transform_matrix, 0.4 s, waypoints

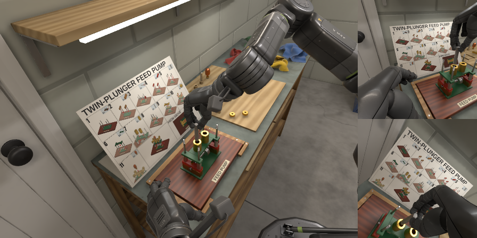R 527 -56 213, 7 -2 -100, 94 -34 7, 2, tips 15 37 124, 24 57 126, 6 51 125, -10 43 56, -22 42 51. L 519 139 152, -13 -60 -79, -89 43 -18, 96, tips 15 12 123, 21 -106 124, 4 -106 125, -13 -107 122, -28 -104 102. Base. Camera 426 362 610, 26 -71 -65, -96 -28 -8
right matrix: 0.343 0.937 0.066 0.527 0.939 -0.343 -0.016 -0.056 0.008 0.068 -0.998 0.213; gripper: 0.002; thumb: 0.015 0.037 0.124; index: 0.024 0.057 0.126; middle: 0.006 0.051 0.125; ring: -0.010 0.043 0.056; little: -0.022 0.042 0.051
left matrix: -0.445 -0.886 -0.130 0.519 -0.674 0.427 -0.602 0.139 0.589 -0.181 -0.788 0.152; gripper: 0.096; thumb: 0.015 0.012 0.123; index: 0.021 -0.106 0.124; middle: 0.004 -0.106 0.125; ring: -0.013 -0.107 0.122; little: -0.028 -0.104 0.102
base: 0.000 0.000 0.000

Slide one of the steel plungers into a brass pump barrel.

right matrix: 0.342 0.937 0.065 0.526 0.939 -0.344 0.016 -0.061 0.037 0.056 -0.998 0.202; gripper: 0.000; thumb: 0.017 0.044 0.123; index: 0.022 0.049 0.123; middle: 0.006 0.052 0.126; little: -0.021 0.041 0.052
left matrix: -0.446 -0.886 -0.130 0.519 -0.675 0.428 -0.602 0.139 0.589 -0.180 -0.788 0.152
